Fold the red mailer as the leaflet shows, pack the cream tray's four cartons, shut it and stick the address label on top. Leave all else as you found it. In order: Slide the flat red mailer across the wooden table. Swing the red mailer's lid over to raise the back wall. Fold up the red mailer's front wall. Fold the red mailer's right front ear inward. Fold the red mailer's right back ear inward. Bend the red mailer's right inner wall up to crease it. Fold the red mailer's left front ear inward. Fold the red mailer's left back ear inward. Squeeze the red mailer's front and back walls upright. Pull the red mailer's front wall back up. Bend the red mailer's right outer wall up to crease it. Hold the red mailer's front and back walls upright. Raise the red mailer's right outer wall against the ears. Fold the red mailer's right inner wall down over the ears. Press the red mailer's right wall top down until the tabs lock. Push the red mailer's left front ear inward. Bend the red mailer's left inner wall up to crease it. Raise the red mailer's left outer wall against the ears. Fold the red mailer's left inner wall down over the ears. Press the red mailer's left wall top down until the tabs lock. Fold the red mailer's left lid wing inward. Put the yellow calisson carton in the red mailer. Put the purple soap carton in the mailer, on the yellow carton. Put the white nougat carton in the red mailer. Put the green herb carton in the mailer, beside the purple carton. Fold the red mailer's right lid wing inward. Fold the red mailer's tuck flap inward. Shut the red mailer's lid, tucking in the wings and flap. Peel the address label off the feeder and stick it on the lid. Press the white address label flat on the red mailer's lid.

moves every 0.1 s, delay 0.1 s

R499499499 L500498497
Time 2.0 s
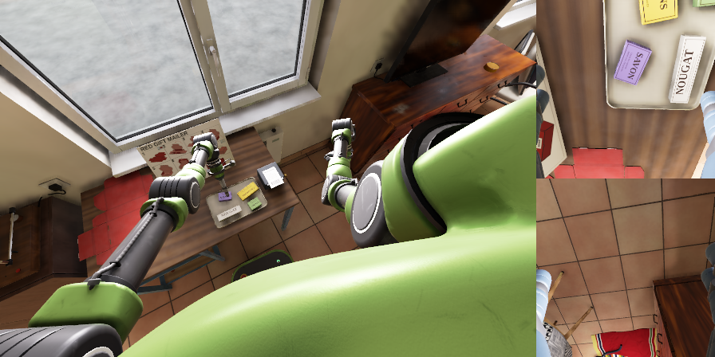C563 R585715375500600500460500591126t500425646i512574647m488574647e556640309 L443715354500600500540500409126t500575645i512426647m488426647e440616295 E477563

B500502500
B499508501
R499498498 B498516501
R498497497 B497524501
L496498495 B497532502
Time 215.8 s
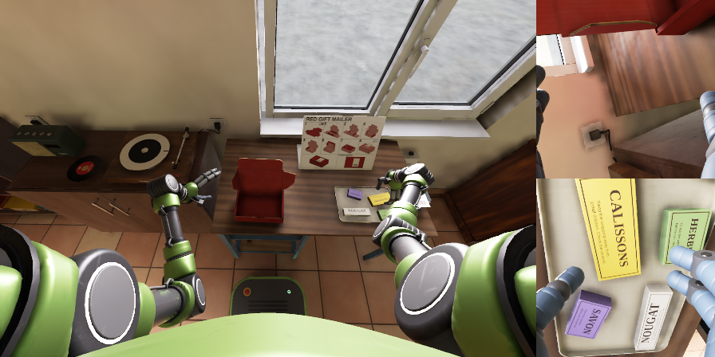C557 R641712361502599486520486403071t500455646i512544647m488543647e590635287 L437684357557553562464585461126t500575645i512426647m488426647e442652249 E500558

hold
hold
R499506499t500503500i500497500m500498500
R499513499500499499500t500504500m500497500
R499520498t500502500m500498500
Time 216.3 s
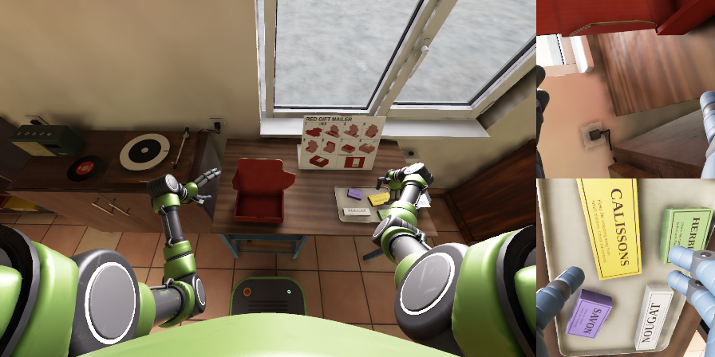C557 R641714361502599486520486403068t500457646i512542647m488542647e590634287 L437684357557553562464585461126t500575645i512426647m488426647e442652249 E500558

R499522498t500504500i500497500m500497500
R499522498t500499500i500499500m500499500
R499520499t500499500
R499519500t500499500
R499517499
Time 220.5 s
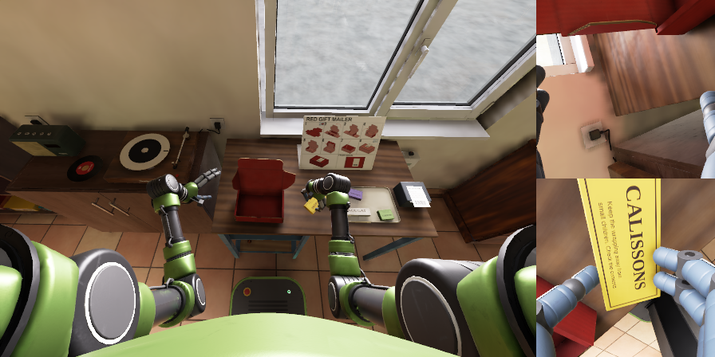C557 R541704346509600496578491438043t500471644i512531647m488531647e555652251 L437684357557553562464585461126t500575645i512426647m488426647e442652250 E500558

R417493496504480499500
R417495497503479499500
R417496498502479499500
R417498500500477499500
R417500502498476499500
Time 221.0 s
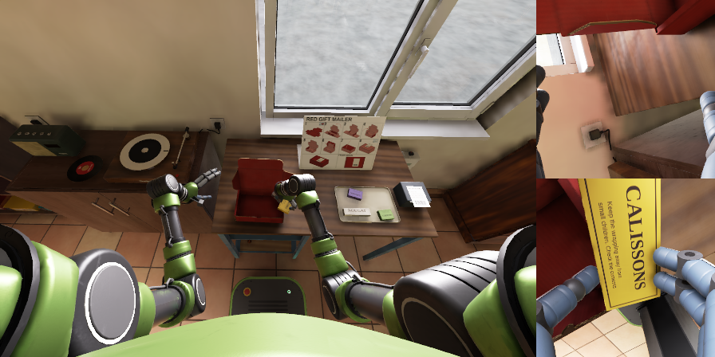C557 R509703345511599502592490462043t500471644i512531647m488531647e551652255 L437684357557553562464585461126t500575645i512426647m488426647e442652250 E500558

R420503504496474499500
R425504505495475498500
R438504505495478498500
R453502504496483499500
R471501502498489500500
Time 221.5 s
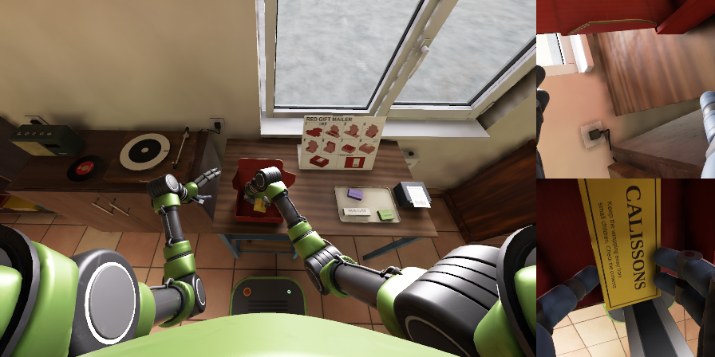C557 R486704346514599500598486490043t500471644i512531647m488531647e540648270 L437684357557553562464585461126t500575645i512426647m488426647e443652249 E500558

hold
hold
hold
hold
hold
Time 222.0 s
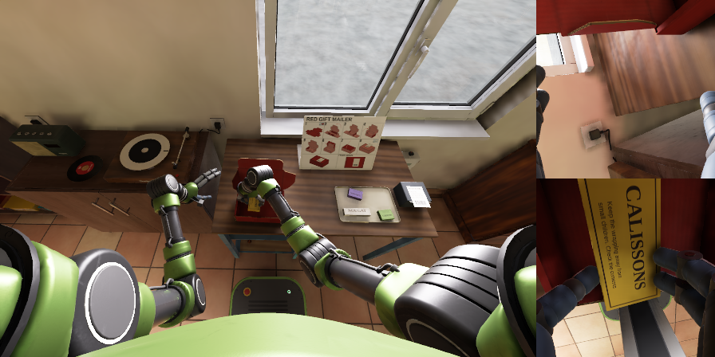C557 R482705347514599500599486495043t500471644i512531647m488531647e538647272 L437684357557553562464585461126t500575645i512426647m488426647e443652249 E500558

hold
hold
R502499499
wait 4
R501507499
R501516499
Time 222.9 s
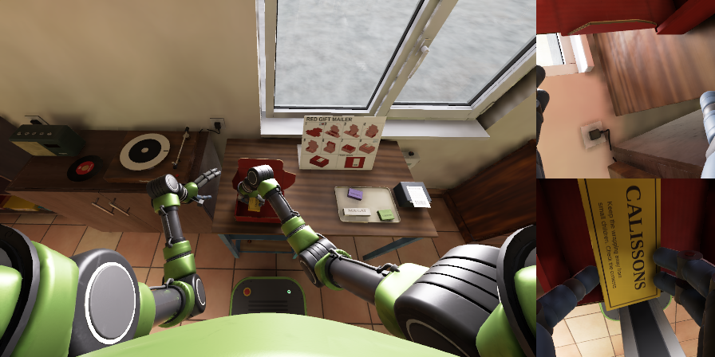C557 R482705347514599500599486495043t500471644i512531647m488531647e538647272 L437684357557553562464585461126t500575645i512426647m488426647e443652249 E500558

R501528499
R501535500
R500538500500500500500
R500537500
R501530499500500500500
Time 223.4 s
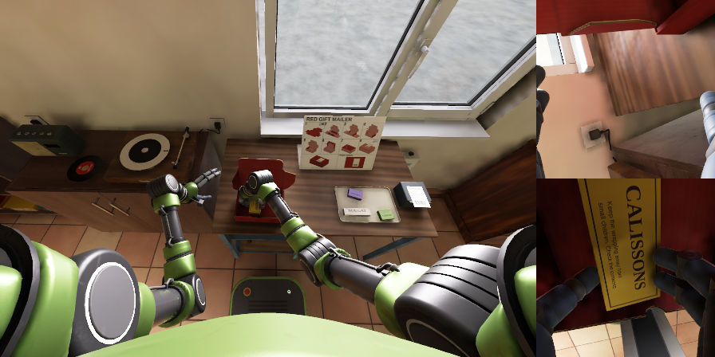C557 R482716347514599500599486495043t500471644i512531647m488531647e537646274 L437684357557553562464585461126t500575645i512426647m488426647e442652249 E500558

R501524498
R501518498500500500500
R501514499
R501509499
hold
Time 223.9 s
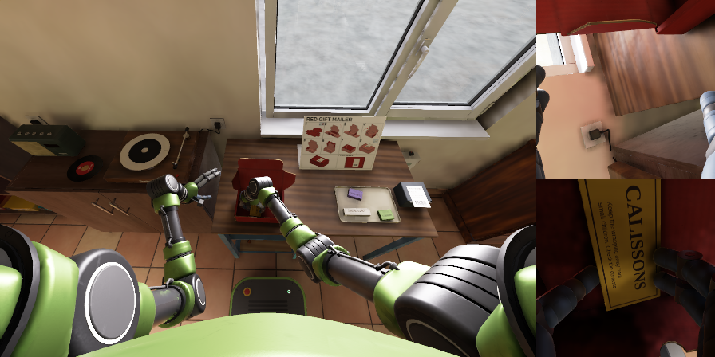C557 R482725347514599499599486495043t500471644i512531647m488531647e536645275 L437684357557553562464585461126t500575645i512426647m488426647e442652249 E500558

hold
hold
R501500500500500500500
hold
hold
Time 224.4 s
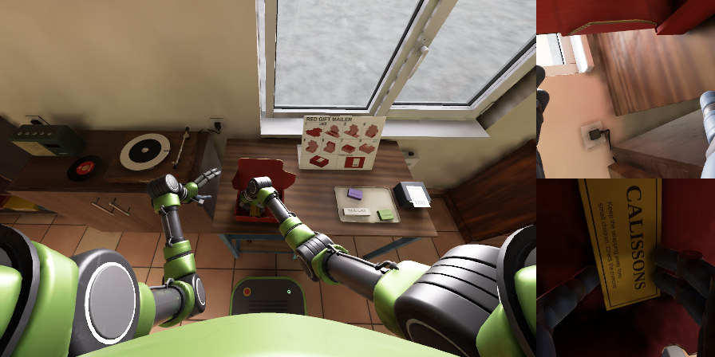C557 R482725347515599499599485495043t500471644i512531647m488531647e535645276 L437684357557553562464585461126t500575645i512426647m488426647e442652250 E500558

hold
hold
R501499499
R501499499500500500500
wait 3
Rt500507499i500493499m500493499
Rt500501500i500499500m500499500
Rt500499500i500501500m500501500
Rt500497500i500503500m500503500
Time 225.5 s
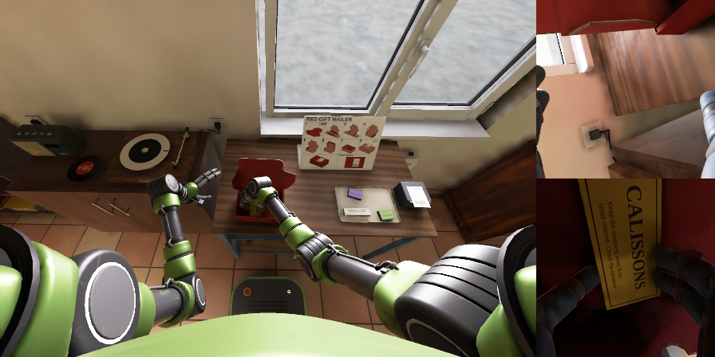C557 R482725347515599499599485495045t500470645i512532647m488532647e536645276 L437684357557553562464585461126t500575645i512426647m488426647e443652249 E500558

Rt500496500i500504500m500504500
Rt500492500i500508500m500508500
Rt500491501i500508500m500509500
Ri500506500m500506500
Rt500495501
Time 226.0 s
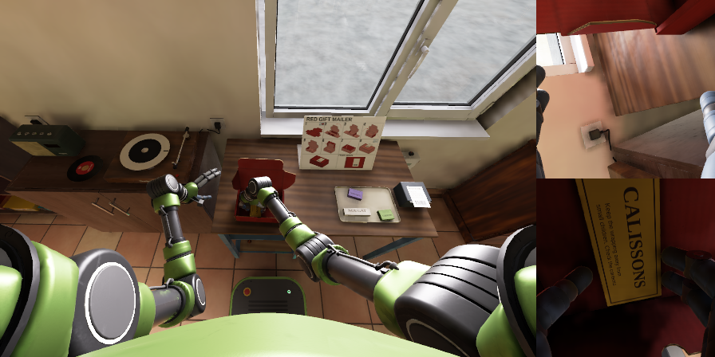C557 R482725347515599499599485495064t500459646i512540647m488541647e536645276 L437684357557553562464585461126t500575645i512426647m488426647e442652249 E500558

hold
R500497499
R501493499500500501500
R501484499
R501473499
R504463499
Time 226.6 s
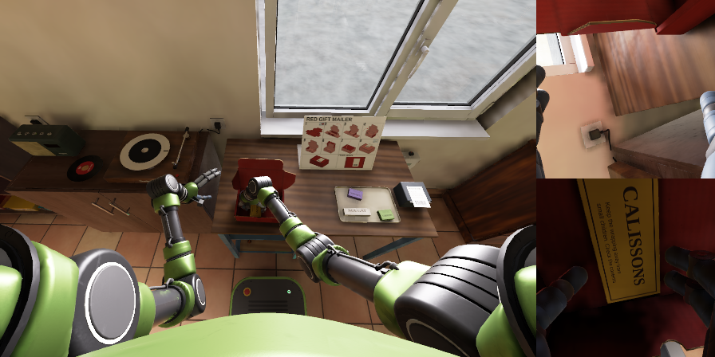C557 R482721347514599499599486495066t500458646i512541647m488541647e536646274 L437684357557553562464585461126t500575645i512426647m488426647e443652249 E500558

R511456500502501500500
R527458500504503500500
R547468502508505499500
R565480503510507498500
R576489505512508498500
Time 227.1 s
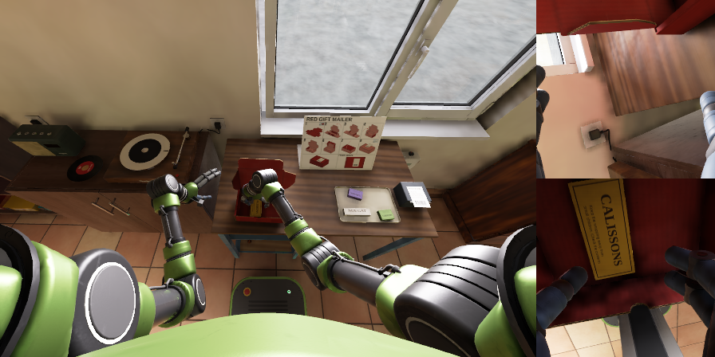C557 R491708348514599504599486491066t500458646i512541647m488541647e543649267 L437684357557553562464585461126t500575645i512426647m488426647e443652249 E500558

R581494506511508499500
R582496507511507499500
R582498508510506500500
R582500509509506500500
R582501510508506500500
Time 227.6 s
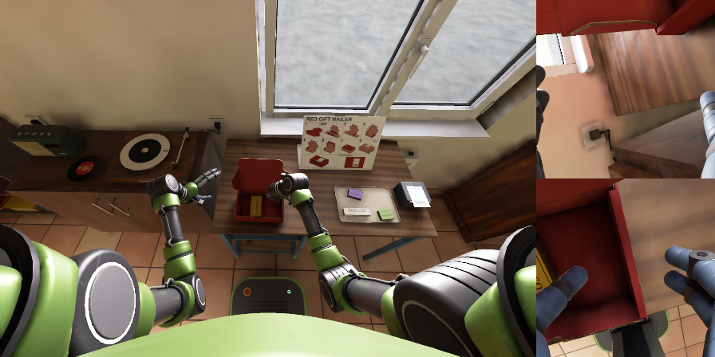C557 R521706352515597517597488480066t500458646i512541647m488541647e553652254 L437684357557553562464585461126t500575645i512426647m488426647e442652250 E500558

R582502511508506501500
R581503511508506501500
R581504513508506502500
R580504514507505501500
R580504515507505501500
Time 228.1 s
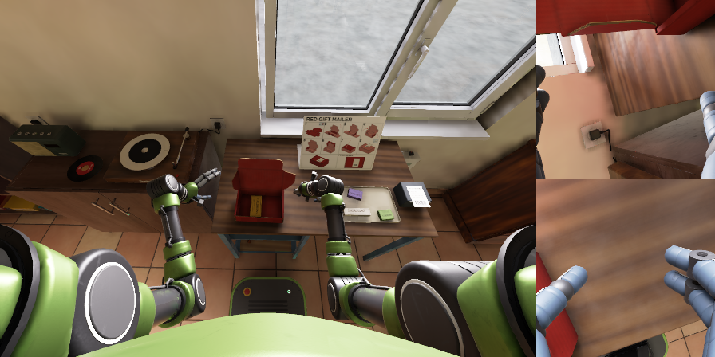C557 R553707357515596525595493471066t500458646i512541647m488541647e556652252 L437684357557553562464585461126t500575645i512426647m488426647e442652250 E500558

R580504515507505501500
R581505515507504501500
R581505515506504500500
R581505515506502500500
R578506514505501500500
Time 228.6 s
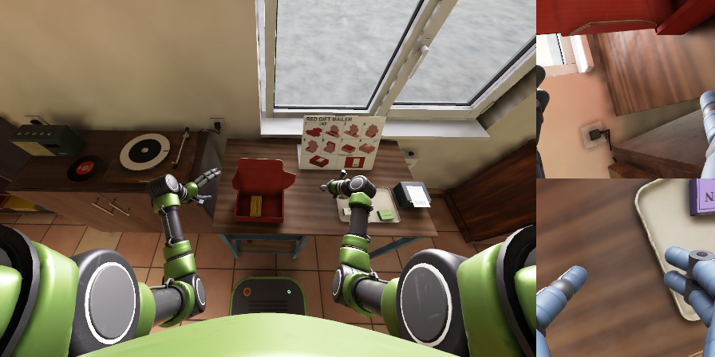C557 R584709363514593533594498465066t500458646i512541647m488541647e562651260 L437684357557553562464585461126t500575645i512426647m488426647e442652250 E500558

R575506513504500500500
R566506511503500499500
R554505509502500499500
R538503505502500499500
R522501503
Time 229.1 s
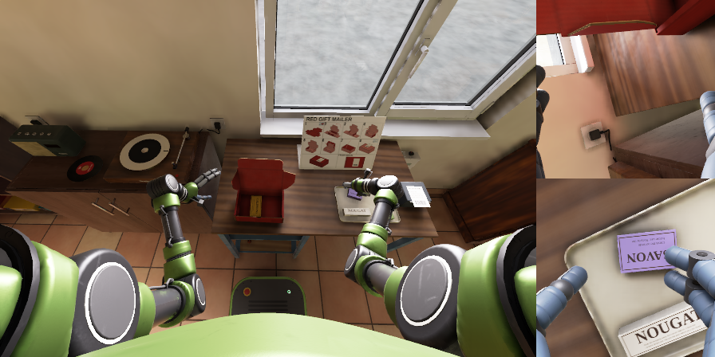C557 R611712369514592537594500465066t500458646i512541647m488541647e572647271 L437684357557553562464585461126t500575645i512426647m488426647e442652249 E500558

hold
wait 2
R500499499500500500500
hold
R500502499t500492500i500508500m500508500
R500509499500499500500t500486500i500514500m500514500
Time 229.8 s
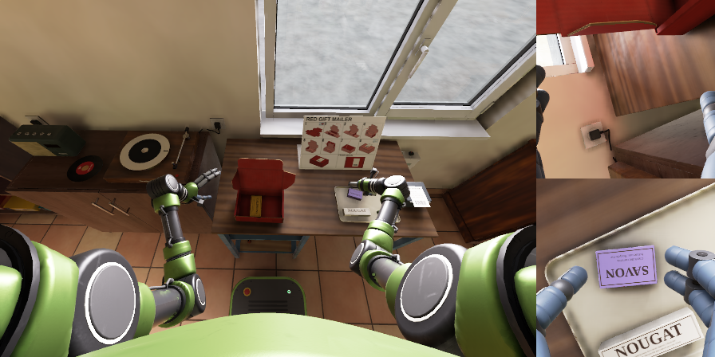C557 R614712369514591538594500465066t500458646i512541647m488541647e574646272 L437684357557553562464585461126t500575645i512426647m488426647e442652249 E500558

R499516499
R499522499
R499523499500499500500
R500523499
R500521499
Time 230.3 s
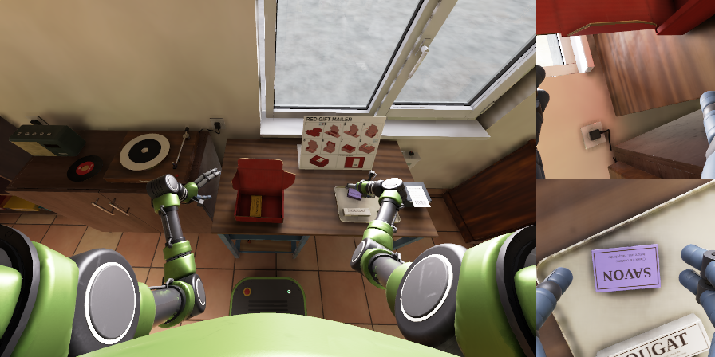C557 R614719369514591538594500467093t500444646i512554647m488554647e575645274 L437684357557553562464585461126t500575645i512426647m488426647e442652249 E500558

R500519499
R499515499
R499510499
hold
hold
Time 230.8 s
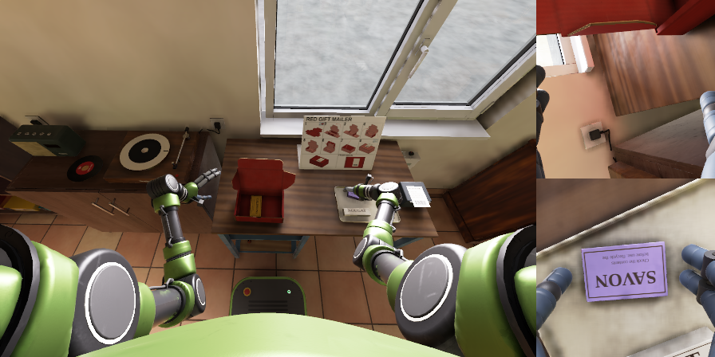C557 R614726369514591538594500467093t500444646i512554647m488554647e577645275 L437684357557553562464585461126t500575645i512426647m488426647e442652249 E500558

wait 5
R499499499
hold
hold
Rt500507500i500493500m500493500
Rt500511500i500488500m500489500
Rt500511500m500489500
Rt500511500i500488500m500489500
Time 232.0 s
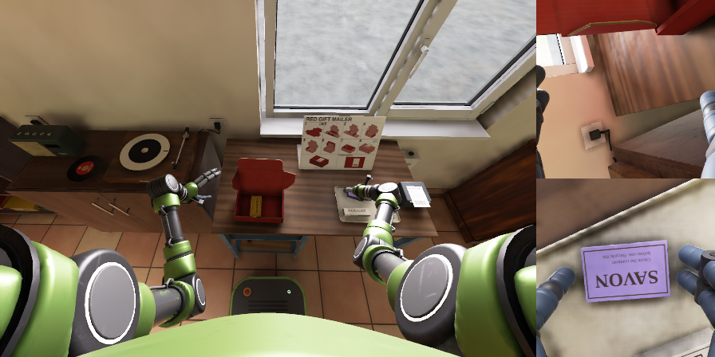C557 R614726369514591538594500467075t500453646i512545647m488546647e577645275 L437684357557553562464585461126t500575645i512426647m488426647e442652249 E500558

Rt500511500i500488500m500489500
Rt500511500i500489500m500489500
Rt500504499i500497499m500498499
Rt500510498i500494499m500494499
Rt500516497i500490498m500490498
Rt500515498i500489499
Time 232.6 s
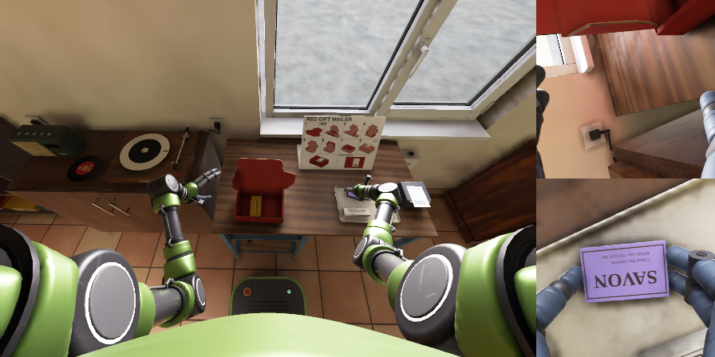C557 R614726369514591538594500467066t500458645i512541647m488541647e577645275 L437684357557553562464585461126t500575645i512426647m488426647e442652249 E500558

Rt500516497i500485498m500486498
Rt500516498
R500494499
R500485499
R496476498
R488470495
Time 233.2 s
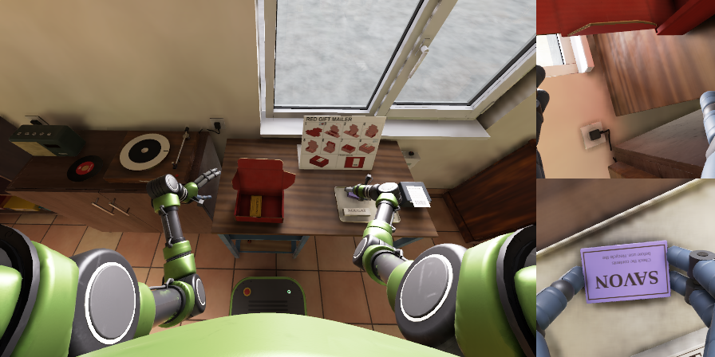C557 R614724369514591538594500467064t500459645i512541646m488541646e576645274 L437684357557553562464585461126t500575645i512426647m488426647e442652249 E500558

R474470491500499500500
R457474486
R441479482499498500500
R430482481
R424483481
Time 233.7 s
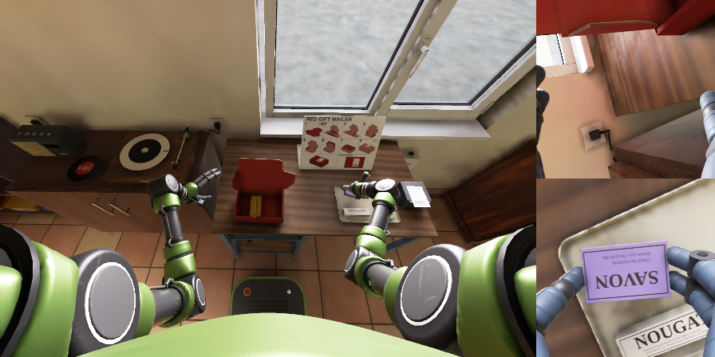C557 R600714365513592538595499468064t500459645i512541646m488541646e565650263 L437684357557553562464585461126t500575645i512426647m488426647e442652249 E500558

R422485481500498501500
R421486483
R421487484500497501500
R421488486500497500500
R420489487501497500500
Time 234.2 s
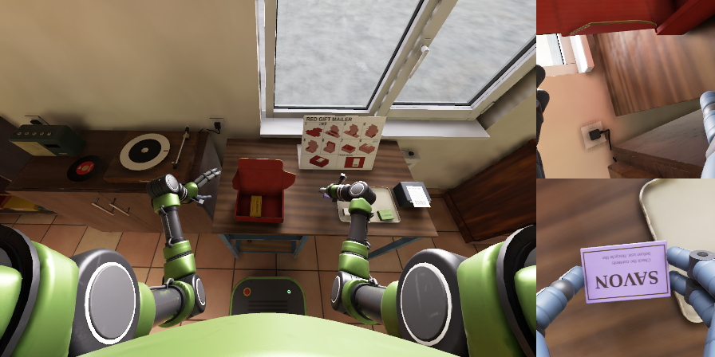C557 R570709359512592537595499470064t500459645i512541646m488541646e556653249 L437684357557553562464585461126t500575645i512426647m488426647e442652250 E500558

R420490489501497500500
R420491491501496500500
R419491493502496500500
R419491495502495500500
R419492496502495501500
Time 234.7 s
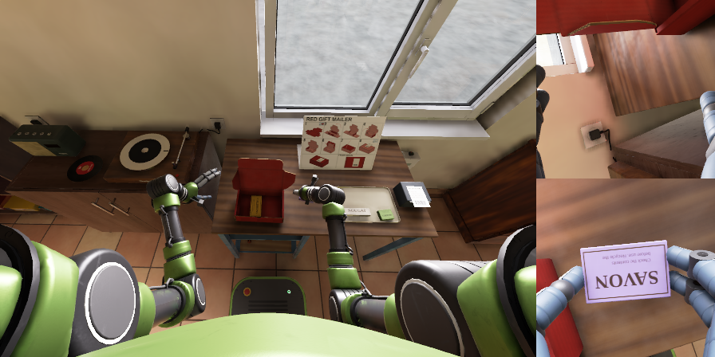C557 R536705355512591539597498475064t500459645i512541646m488541646e555653243 L437684357557553562464585461126t500575645i512426647m488426647e442652250 E500558

R419493498502494501500
R419494501502493501500
R419497503501492501500
R421499505500490501500
R425502506499489502500
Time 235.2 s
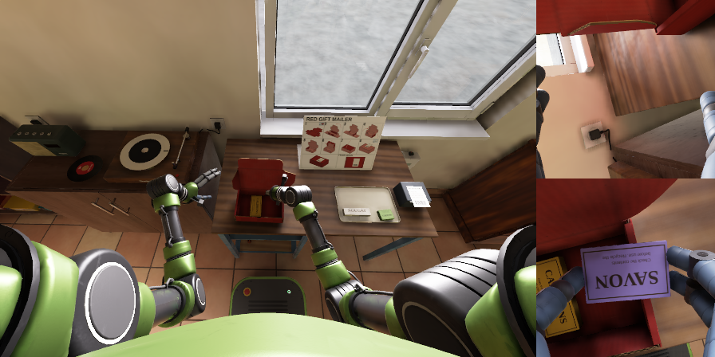C557 R508703355509590542598499482064t500459645i512541646m488541646e552652250 L437684357557553562464585461126t500575645i512426647m488426647e442652250 E500558

R434503507499489502500
R447504506499491502500
R463503504499493501500
R479501502
hold
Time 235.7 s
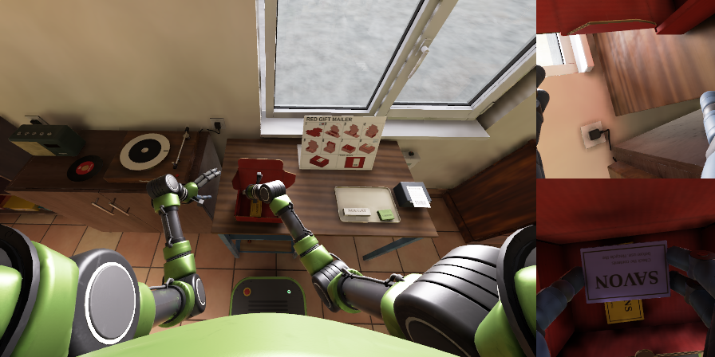C557 R485705358503591541600500494064t500459645i512541646m488541646e546651260 L437684357557553562464585461126t500575645i512426647m488426647e443652249 E500558

hold
R500499499
hold
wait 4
R502499499
hold
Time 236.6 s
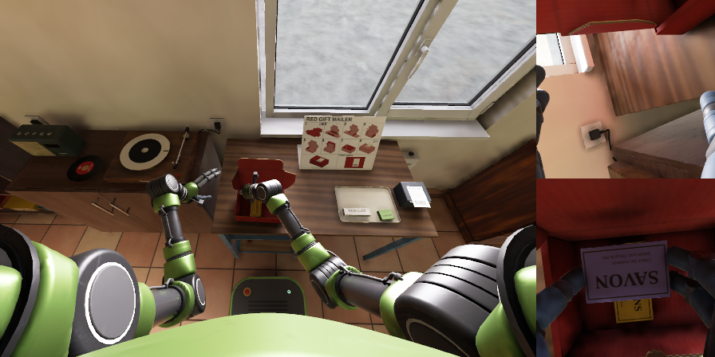C557 R484705358502591541600500495064t500459645i512541646m488541646e545651260 L437684357557553562464585461126t500575645i512426647m488426647e442652250 E500558

hold
hold
hold
R500508500
R500518500
R500529501500501500500
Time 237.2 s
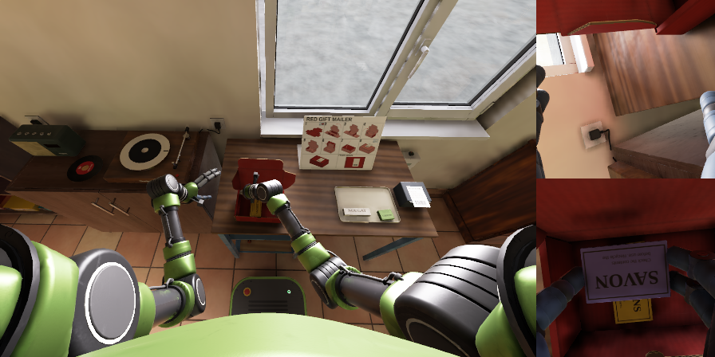C557 R484707358502591541600500495064t500459645i512541646m488541646e545651261 L437684357557553562464585461126t500575645i512426647m488426647e442652250 E500558

R500535501
R500532501
R501526500
R501520499
R501516499
